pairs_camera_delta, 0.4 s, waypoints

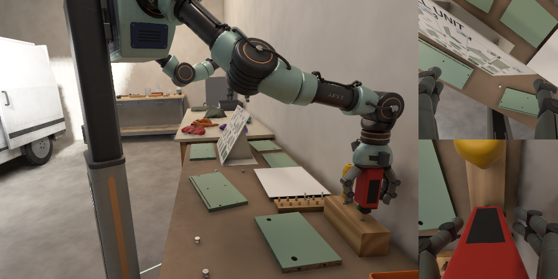R 407 149 627, 4 97 25, 100 -5 3, 71, tips 0 -45 145, 12 43 147, -12 43 147. L 152 -215 1274, 4 97 25, 52 20 -83, 126, tips 0 75 145, 12 -74 147, -12 -74 147. Base. Camera 458, -4 -97 -25

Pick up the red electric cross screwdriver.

R: position x=+0 y=+0 z=+0 grip=+1 thumb thumb_x=+0 thumb_y=-1 thumb_z=+1 index index_x=+0 index_y=+0 index_z=+0 middle middle_x=+0 middle_y=+0 middle_z=+0 | L: position x=+0 y=+0 z=+1 rotation rx=+0.0 ry=+0.0 rz=-0.1 | base forward=+0 left=+0 turn_left=+0.0
